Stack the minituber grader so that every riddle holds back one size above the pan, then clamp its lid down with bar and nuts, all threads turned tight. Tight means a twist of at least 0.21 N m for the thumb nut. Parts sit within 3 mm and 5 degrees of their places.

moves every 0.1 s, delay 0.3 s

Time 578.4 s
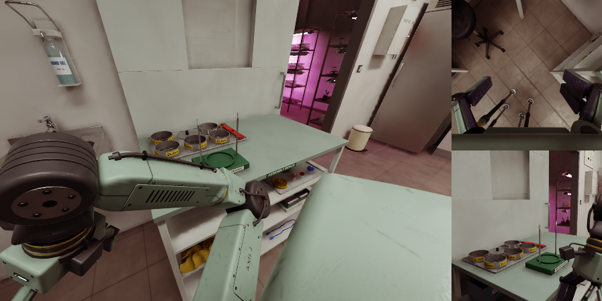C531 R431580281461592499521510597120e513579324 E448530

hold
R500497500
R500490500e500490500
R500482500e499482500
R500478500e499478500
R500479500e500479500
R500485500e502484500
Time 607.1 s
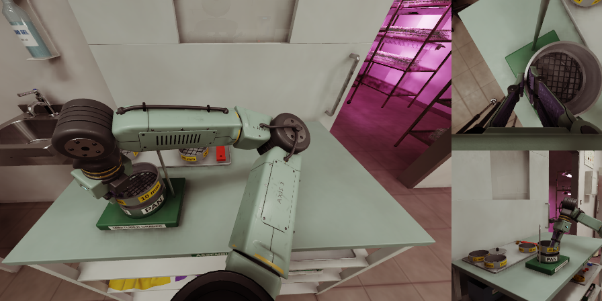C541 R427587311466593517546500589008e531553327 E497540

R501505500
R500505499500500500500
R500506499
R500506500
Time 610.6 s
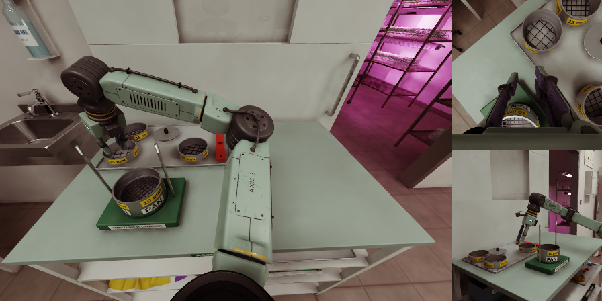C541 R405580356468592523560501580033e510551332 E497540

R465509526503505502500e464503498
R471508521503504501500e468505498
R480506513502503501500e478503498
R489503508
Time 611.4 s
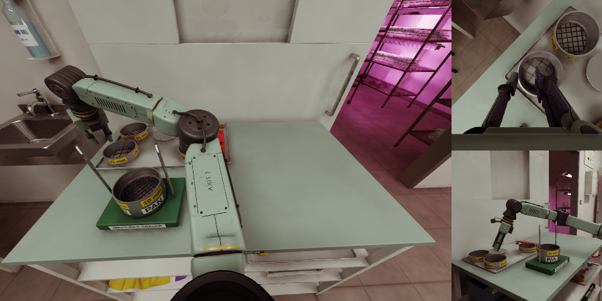C541 R379587376470591530570500571033e482553332 E497540

B517498499
B532496498
B543495498
B544495498
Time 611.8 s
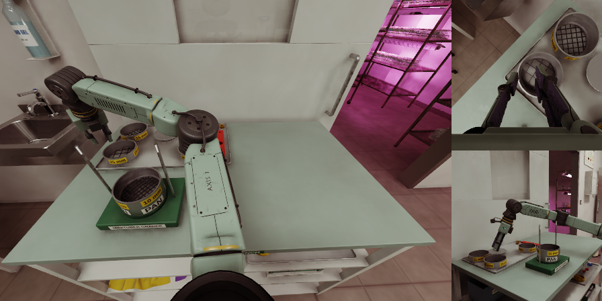C541 R379587377469590530570500571033e482554333 E497540

B536496498
B519498499
hold
hold
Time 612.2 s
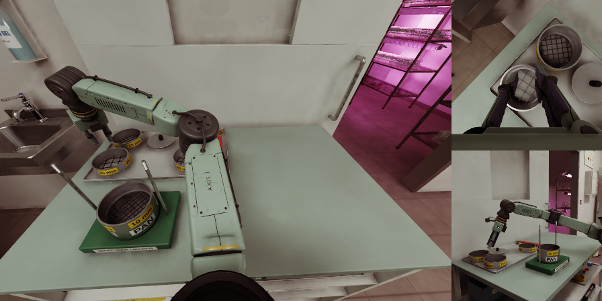C541 R379587377469590530570500571033e482553332 E497540

hold
hold
hold
hold
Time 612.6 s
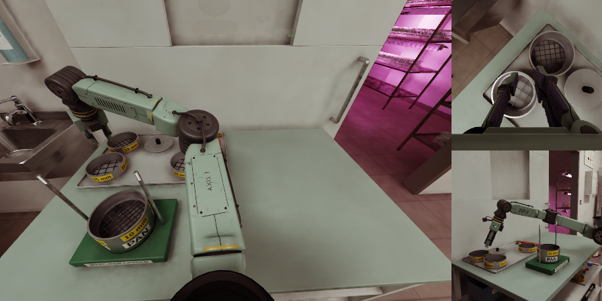C541 R379587377469590530570500571033e482554332 E497540

R499500501
R496501505500501500500
R492501511500502500500
R485502519501503501500
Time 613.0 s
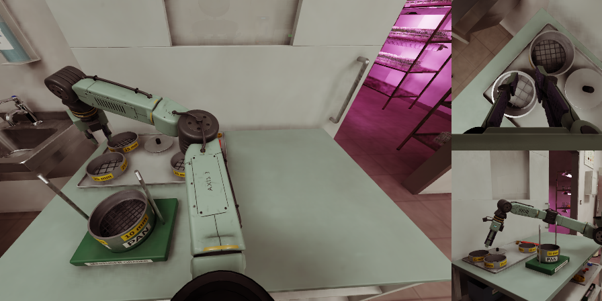C541 R379587377469590530570500571033e482554332 E497540

R479503526501504501500
R478505527501504501500
R481506524502504501500
R487509516
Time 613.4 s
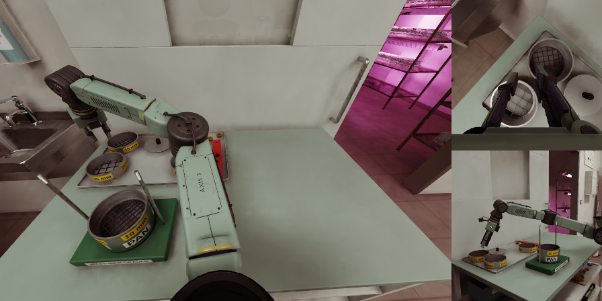C541 R374587383470590532572500569033e476554331 E497540

R493512509
R497512505501501501500
R499509501
R500504500
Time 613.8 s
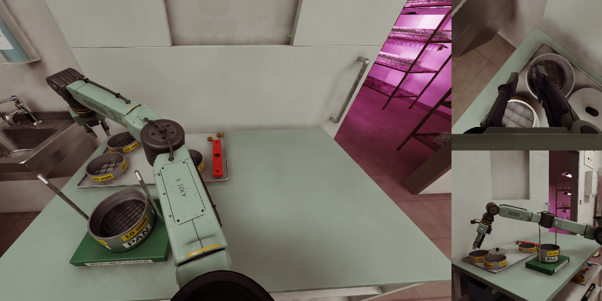C541 R367591392471589534575500566033e462557327 E497540

R500501500
hold
hold
R500504500
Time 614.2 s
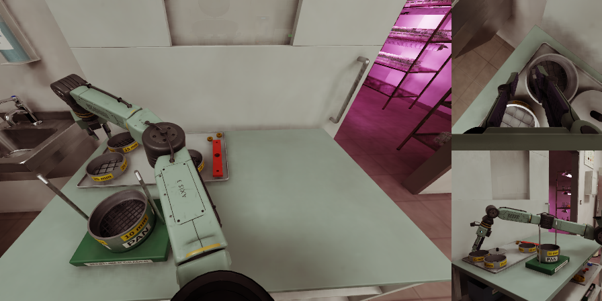C541 R367594392470589535576500565033e462559327 E497540

R500508500
R500514501e502503502
R500519501499501499500
R500519500
R500519499
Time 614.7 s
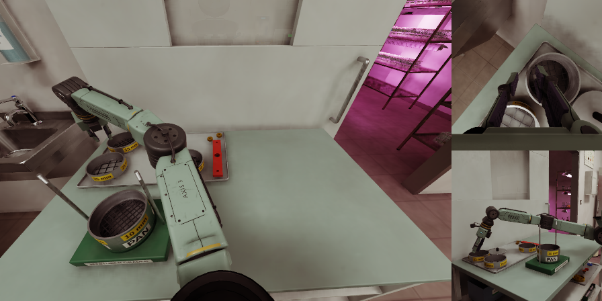C541 R367596392470589535576500565033e462560328 E497540

R501515500
R500512500500500500468
R499508500
R500505500
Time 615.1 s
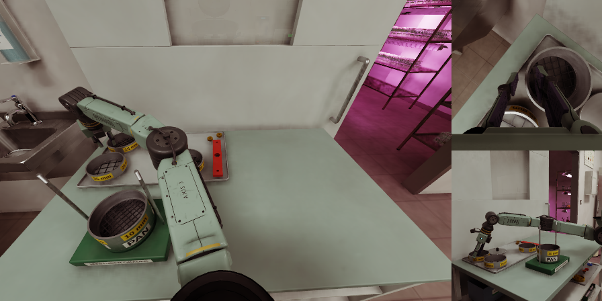C541 R367604392471589534576500564033e463563329 E497540

R500502500
hold
hold
hold
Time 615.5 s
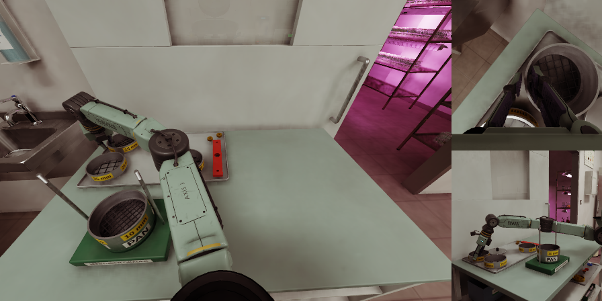C541 R367607392471589534576500564014e463565329 E497540

hold
R500493500
R500484500
R502472497
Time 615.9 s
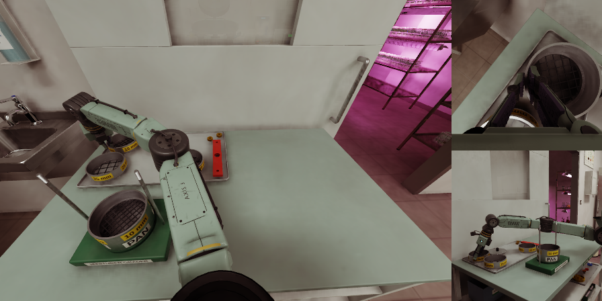C541 R367607392471589534576500564008e463565329 E497540

R505464493501499500500e505480499
R511465484501498500500e520479503
R518473473500497500500e532484508
R525481464500496500500e544487510
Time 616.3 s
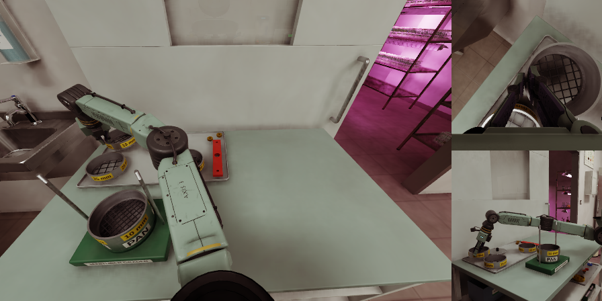C541 R367599391471589534576500565008e463562329 E497540

R530486458499495499500e546488508
R531488456499495499500
R531488455499495499500
R530488456499495499500
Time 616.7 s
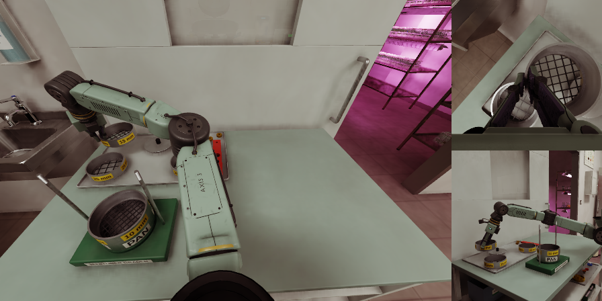C541 R376589379469589534573500568008e476555331 E497540

R531488455499495499500e536490498
R531488455499495499500e535489496
R531488454499495499500e533490495
R530488454499495500500e530494495
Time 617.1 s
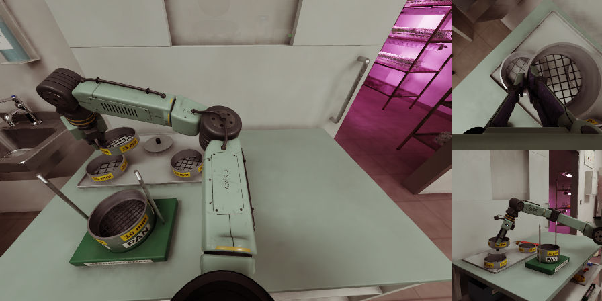C541 R389583360467589531568500573008e495552333 E497540

R530489454500495500500e528494494
R529490454500495499500e525495494
R527491454499495499500e521495494
R525493455499495499500e518495494
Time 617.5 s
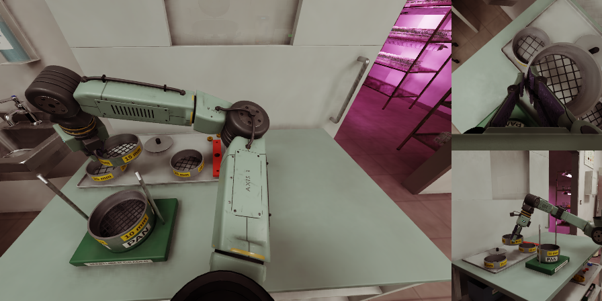C541 R402579340464589529563500578008e509548331 E497540

R523494456500495499500e515496495
R520496457500496500500e511496495
R518498458499496500500e508496496
R516499458499496499500e504495497
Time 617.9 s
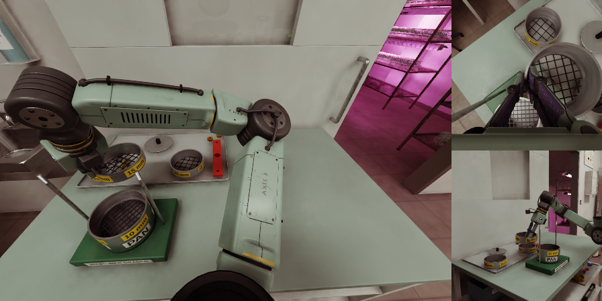C541 R413575321463589526557500582008e519545328 E497540

R514500459499496499500e500493497
R511502460500496500500e498493498
R509504466500497500500e497493498
R505506477
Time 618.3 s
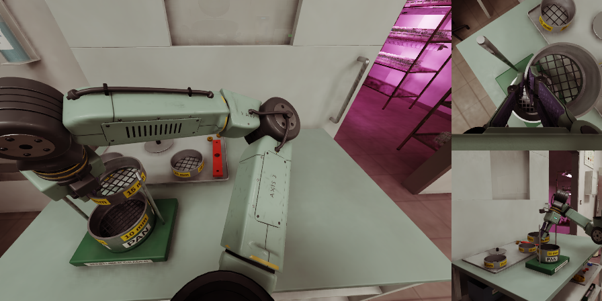C541 R421575303462589524553500585008e523543326 E497540

R502506488499499500500
R501504495
R501503499500499500500
R500501500
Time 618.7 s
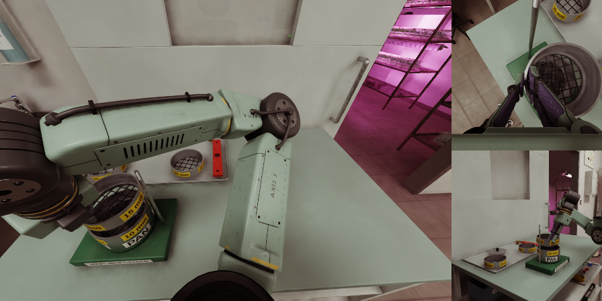C541 R424577290461589523550500587008e522541325 E497540

hold
hold
hold
R500500500
R500502500500500500500
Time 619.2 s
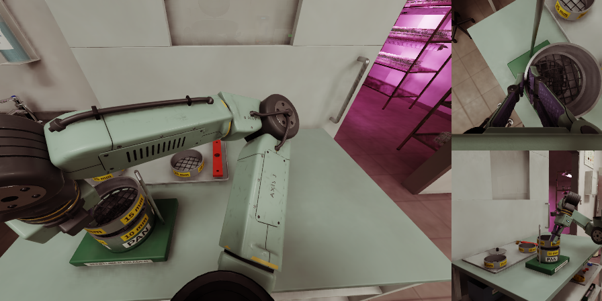C541 R424578290461589522549500587008e522542326 E497540

R500503500499500501500
R500504500498500501500
R500505500
R500506500499500500500
R500506500
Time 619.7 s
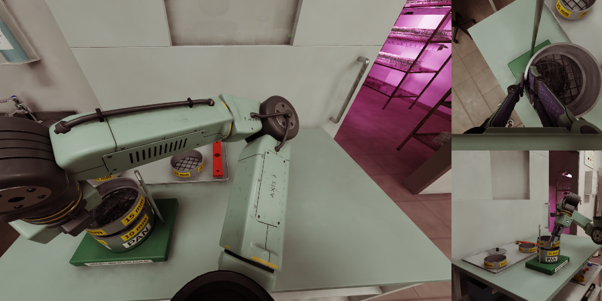C541 R424579290460589521549502587008e522543326 E497540

R500506500
R500504500
R500503500
hold
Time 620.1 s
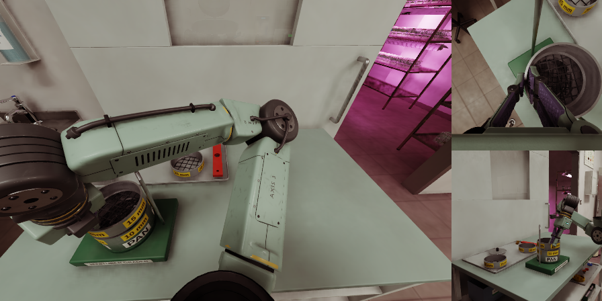C541 R424582290460590519549504587008e523545327 E497540

hold
R501501500500500500512
hold
hold
hold
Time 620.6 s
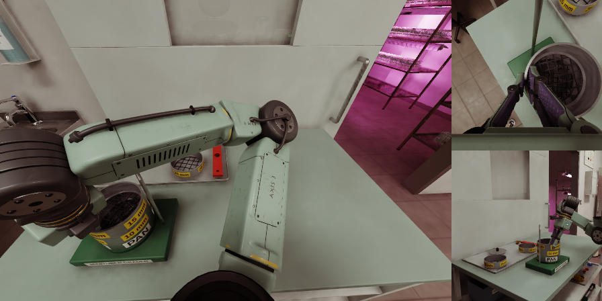C541 R424583290460589519549503587008e523545327 E497540

hold
hold
R499496500
R499489500
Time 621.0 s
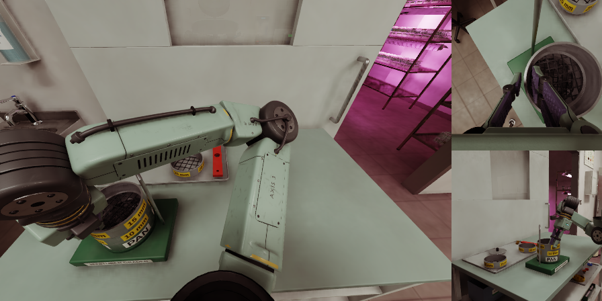C541 R424583290460589519549504587020e523546327 E497540

R500481503500501500500e501491496
R502474509500502500500e503490494
R503475520499505499500e506494495
R504481532498508498500e508498496
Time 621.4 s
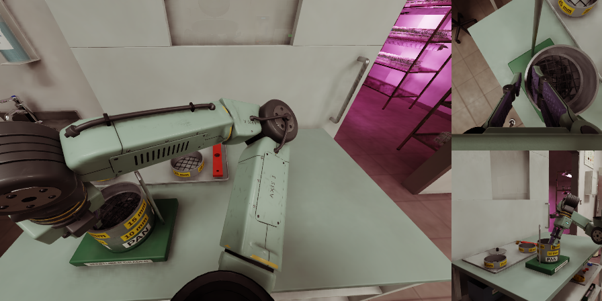C541 R424580290460589519549503587020e522545327 E497540

R505489540498510498500e511502497
R508497543498510498500e513505497
R510502545499511497500e513506498
R512506546499512497500e513507498
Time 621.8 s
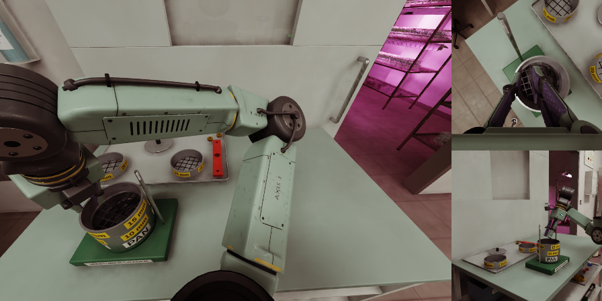C541 R426570300463591521556504582020e525542325 E497540

R513509546499512498512e514507497
R515512548499512498500e514508497
R516515548499512498500e511509498
R516518547500513498500e510508498
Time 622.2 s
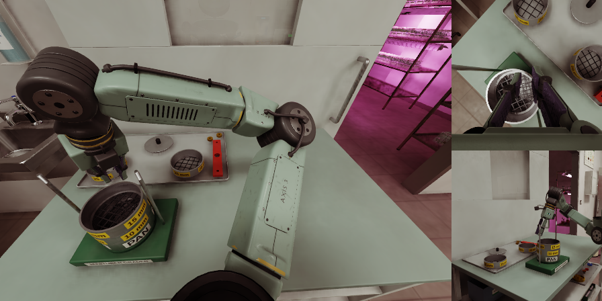C541 R430572319470593524569504572020e531545324 E497540

R516520546500513498500e509507498
R516520544500512498500
R516520543501512498500
R515519539501511498500
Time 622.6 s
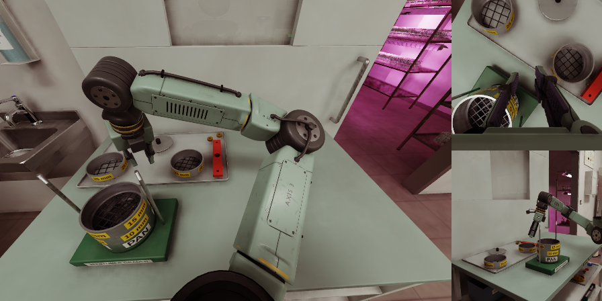C541 R437579340478594527582503558032e536549323 E497540

R512519530501509499500e503506500
R508520520501506499500e503506500
R504517511e502506501
R501513504501501500500
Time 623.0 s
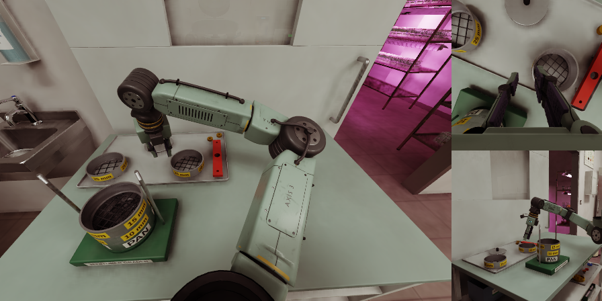C541 R444587358485594529590501543032e538553323 E497540

R500508500
hold
hold
hold
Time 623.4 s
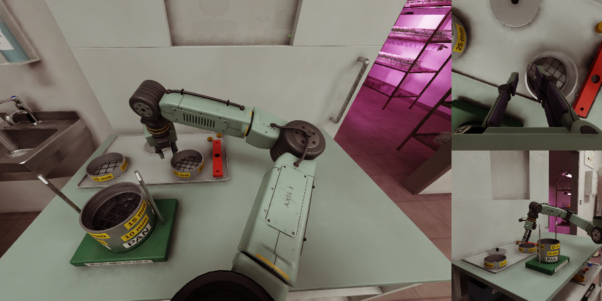C541 R445594362487594531592500540032e539556324 E497540

R499503500
R499508500
R500515500499500500500
R500519500
R500519500
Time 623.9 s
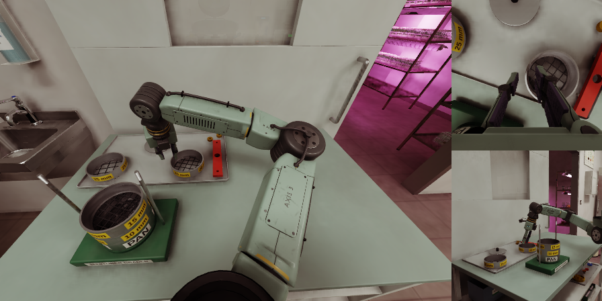C541 R445595362487594531592500540032e540557324 E497540

R500518500500501500500
R500515499e502505500
R500512499500500500468e503503499
R500508500
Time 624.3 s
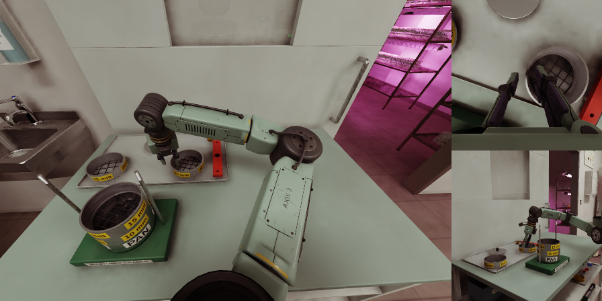C541 R445602362487594530592500540032e540561324 E497540

R500505501
R500503500
hold
hold
